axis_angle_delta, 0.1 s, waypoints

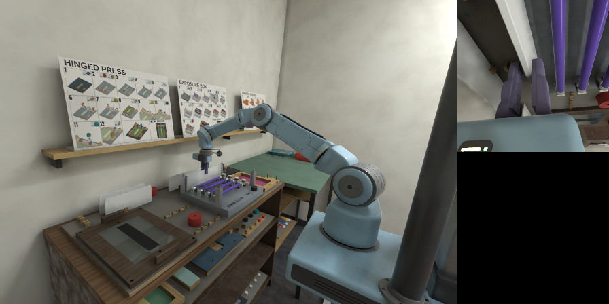R 730 -85 917, 0 0 -100, -100 0 0, 13. Base. Camera 61 704 1254, 54 -81 -21, -82 -57 6

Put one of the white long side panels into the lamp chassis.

position: 0.0 0.0 0.3; rotation: 0.36 0.27 -0.89 0.5
base: 0.0 0.0 0.0
